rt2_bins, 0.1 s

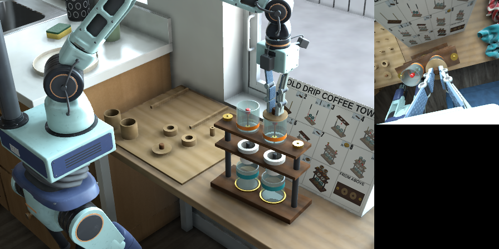R 412 -423 1071, 0 0 -100, 0 -100 0, 16. Base. Camera -690 -1292 1881, 57 63 -53, 73 -69 -4

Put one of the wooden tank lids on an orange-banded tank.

0 128 128 128 128 128 128 241 128 128 128
